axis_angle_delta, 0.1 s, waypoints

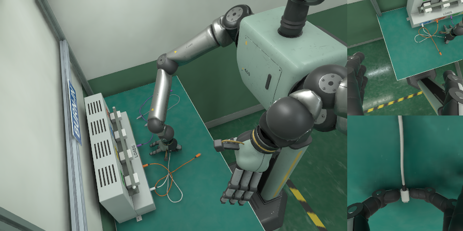R 445 -181 0, -4 -20 -98, 93 -38 4, 13, tips 0 -16 128, 23 100 131, 0 14 130, -23 102 129. L 377 271 546, 32 -18 -93, -36 -93 5, 126, tips 0 76 145, 23 -74 147, 0 -74 147, -23 -74 147. Base. Camera 555 506 1110, -15 -63 -76, -94 33 -10

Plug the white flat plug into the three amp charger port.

right position: 0.1 -0.2 -0.3; rotation: 0.62 0.37 -0.69 0.8; gripper: 0.9; thumb: 0.0 -0.2 0.1; index: 0.0 0.1 -0.2; middle: 0.0 -0.2 0.0; ring: 0.0 -0.1 0.1
left position: 0.2 -0.1 0.0; rotation: 0.91 0.40 0.07 0.1
base: 0.0 0.0 0.0
